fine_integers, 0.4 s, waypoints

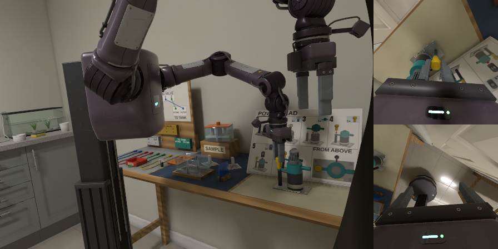R 536 -289 346, 0 0 -100, 0 -100 0, 110. L 551 111 113, 0 0 -100, -25 97 0, 23. Base. Camera 342 -845 412, -13 98 -15, 99 12 -10
53560,-28897,34557,-31407,-9,35,11000,55074,11098,11253,-4023,31144,34,2320,0,0,0

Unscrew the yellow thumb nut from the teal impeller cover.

53509,-28900,34585,-31413,-4,12,11000,55115,11077,11285,-16801,26558,54,0,0,-10,0
